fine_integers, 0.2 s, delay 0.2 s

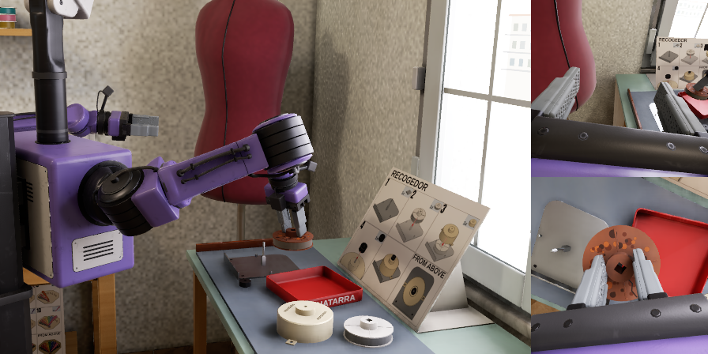R 559 -204 847, 34 3 -94, 10 -100 0, 34. L 499 281 1044, 81 -59 -7, -59 -80 -12, 94. Base. Camera -565 -1204 1313, 70 68 -22, 70 -71 2
55895,-20359,84669,-30740,-1467,-5411,3429,49940,28064,104440,19312,-7584,18724,9400,0,0,0

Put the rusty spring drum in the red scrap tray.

54178,-28565,79659,-31065,1207,-5400,2445,49924,28070,104438,19323,-7585,18731,9400,6,2,-2
